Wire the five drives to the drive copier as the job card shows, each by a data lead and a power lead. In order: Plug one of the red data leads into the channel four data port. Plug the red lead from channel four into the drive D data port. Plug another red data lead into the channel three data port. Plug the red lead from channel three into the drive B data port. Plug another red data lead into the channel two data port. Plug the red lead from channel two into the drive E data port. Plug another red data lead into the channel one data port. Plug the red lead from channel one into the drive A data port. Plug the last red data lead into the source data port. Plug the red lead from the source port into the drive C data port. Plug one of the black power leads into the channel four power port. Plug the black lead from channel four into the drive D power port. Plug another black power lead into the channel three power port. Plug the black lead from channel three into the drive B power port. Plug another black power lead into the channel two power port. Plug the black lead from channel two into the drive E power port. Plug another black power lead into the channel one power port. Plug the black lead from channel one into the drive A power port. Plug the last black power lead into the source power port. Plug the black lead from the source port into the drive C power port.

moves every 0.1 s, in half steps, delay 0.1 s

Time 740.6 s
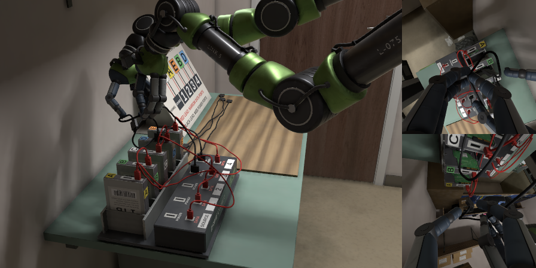C526 R458605495515565426599490512050t500478645i512521646m488568645e549550514 L469600483486596474431509572000t500507646i512494647m488496647e550573429

R510506484
R513506484m500503499
R513504484m500503499
R510502487
R507500490m500502500
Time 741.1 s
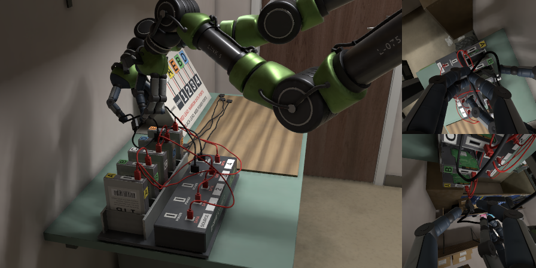C526 R460607493515565426599491512052t500478645i512521646m488572645e551554513 L469600483486596474431509572000t500507646i512494647m488496647e550573429

hold
Rm500502500
hold
Rm500502499
Rm500503499
R507498493
R508498491
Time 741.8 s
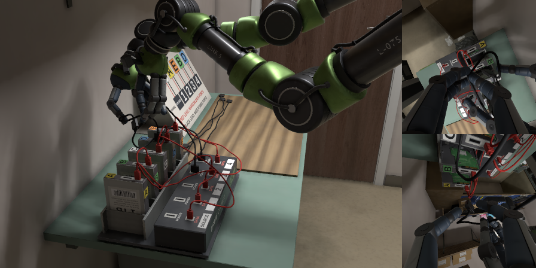C526 R460607492515565426599491512054t500478645i512521646m488577644e552555512 L469600483486596474431509572000t500507646i512494647m488496647e550573429

R510498487m500502500
R508498489
R508500489m500502499
Rm500503499
hold
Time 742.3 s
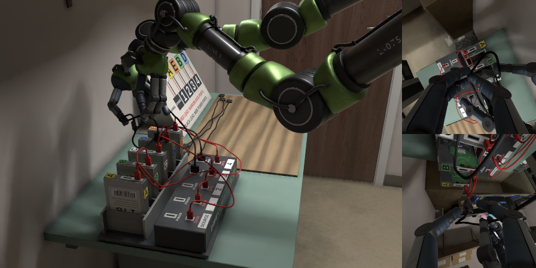C526 R461608491515565426599491512055t500478645i512521646m488580643e553558511 L469600483486596474431509572000t500507646i512494647m488496647e550573429

R504498496
Rm500502499
Rm500502499
Rm500502499
hold
Rt500504501i500496500m500501500
Rt500508498i500493498m500501500
Rt500509497m500502499
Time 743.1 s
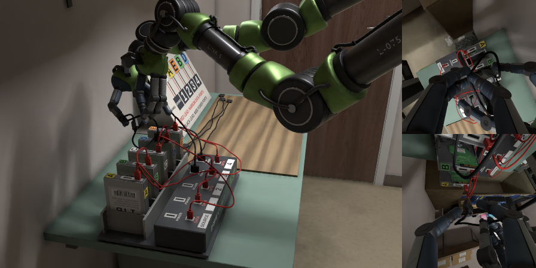C526 R461608490515565426599491512057t500479646i512521646m488585641e553558511 L469600483486596474431509572000t500507646i512494647m488496647e550573429

Rt500509497i500493498
Rt500507498i500494497
Rt500506499i500494498
Rt500506498i500494497
Rt500506498i500494497
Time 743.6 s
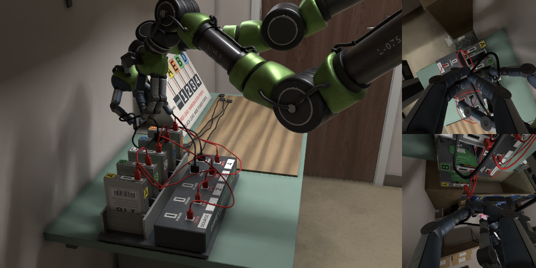C526 R461608490515565426599491512041t500491642i512511643m488586640e553558511 L469600483486596474431509572000t500507646i512494647m488496647e550573429

Rt500506498i500494497
hold
Rt500504499
hold
hold
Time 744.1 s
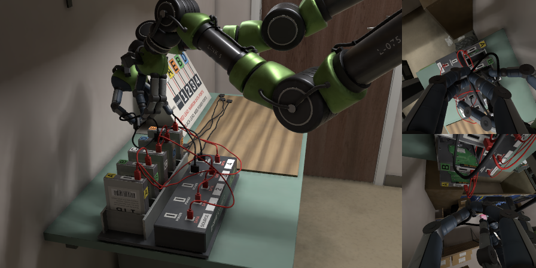C526 R461608490515565426599491512038t500493642i512511643m488586640e553558511 L469600483486596474431509572000t500507646i512494647m488496647e550573429

hold
Ri499494498
Ri499494498
Ri499494498
Ri499494497
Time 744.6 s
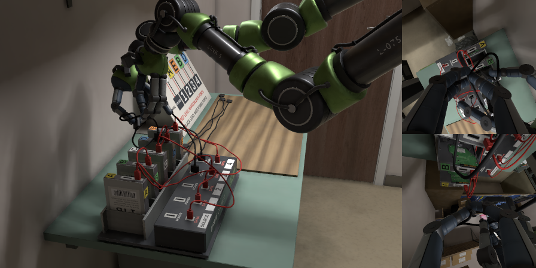C526 R461608490515565426599491512038t500493642i512511643m488586640e553558511 L469600483486596474431509572000t500507646i512494647m488496647e550573429

Ri499494497
hold
hold
Rt500513495i500478488
Rt500514494i500477487
